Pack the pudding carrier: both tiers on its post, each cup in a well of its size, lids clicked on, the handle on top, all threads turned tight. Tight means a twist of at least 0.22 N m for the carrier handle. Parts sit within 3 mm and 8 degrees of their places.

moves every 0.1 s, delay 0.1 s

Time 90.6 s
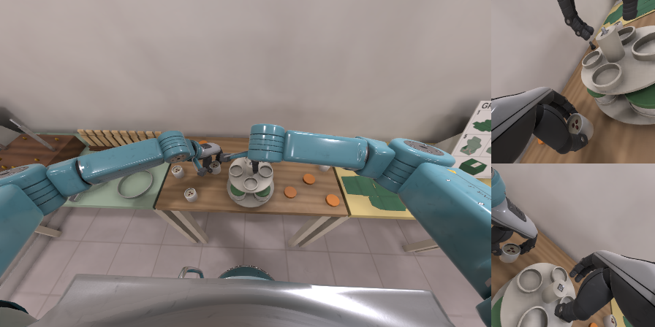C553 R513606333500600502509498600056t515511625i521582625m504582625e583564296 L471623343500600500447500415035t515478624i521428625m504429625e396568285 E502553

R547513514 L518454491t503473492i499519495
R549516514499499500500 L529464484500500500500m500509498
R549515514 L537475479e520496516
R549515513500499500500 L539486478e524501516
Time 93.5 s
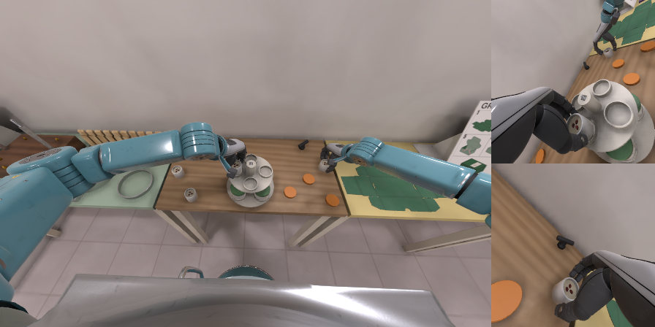C553 R586639354500600500503500600056t515511625i521582625m504582625e618564270 L492612332499600501447500415034t515478624i521428625m504430625e408568294 E502553

hold
L500501500
hold
hold
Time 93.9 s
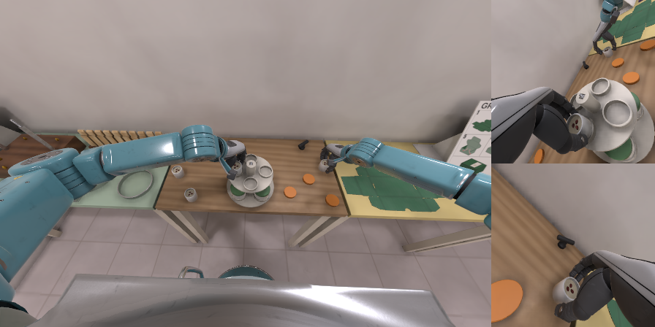C553 R586639354500600500503500600056t515511625i521582625m504582625e618564270 L492613332499600501447500415034t515478624i521428625m504430625e408569294 E502553

Rt500506500i500494500m500494500 Lt501487497i500509498m500504499
Rt500511500i500489500m500489500 Lt500501500i500501500m500501500
Rt500512500i500488500m500488500 Li500499500m500499500
Rt500501500i499500500m501500500 Lt500501500i500498500m500498500
Rt501511498i499494499m500498499 Lt500501500i500498500m500497500
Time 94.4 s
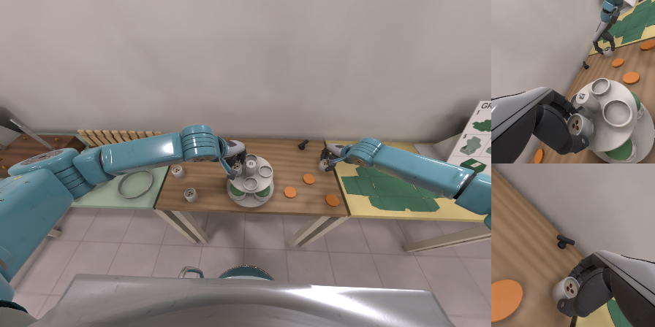C553 R586639354500600500503500600038t515520625i521573625m504572625e618564270 L492613332499600501447500415038t515481624i521427625m504428625e408569294 E502553

Rt502527492i499483496m500493497 Lt500502500i500497500m500497500
Rt504541483i499473491m500486495 Lt500508500i500492500m500492500
Rt504538484i499473491 Lt500508500m500492500
Rt504539484i499470490m501485496 Lt500506500m500493500
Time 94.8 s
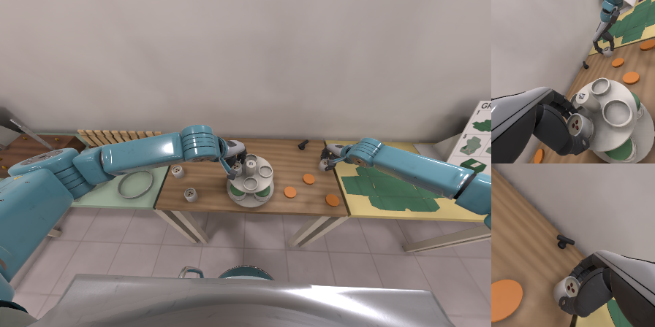C553 R586639354500600500503500600033t515524624i520573625m504572624e618564270 L492613332499600501447500415051t515487624i521420625m504421625e408569294 E502553

Ri500470490
Rt504536486i500471491m501486496
Rt503533488i500476493m501488497
R499495500t503529490i500479494m500490497 L500496500
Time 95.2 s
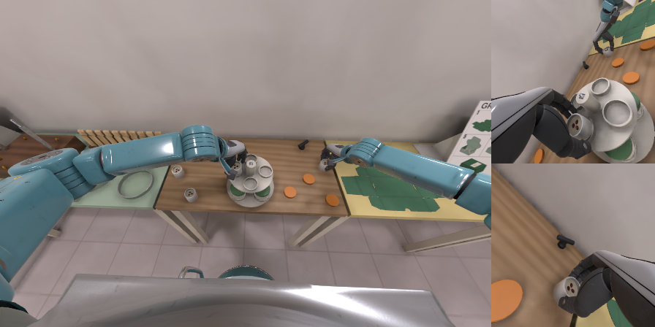C553 R586639354500600500503500600033t515523624i521572625m504571625e618564270 L492613332499600501447500415056t515489624i521418625m504418625e408569294 E502553

R498487499t502525492i500482495m500492497 L500488499
R489480496t502521494i500484496m501493498e504489501 L496480498500501500500
R473478491500499500500t502519495i499486497 L489476497
R461478487t502518495m501494498 L477482494500501500500
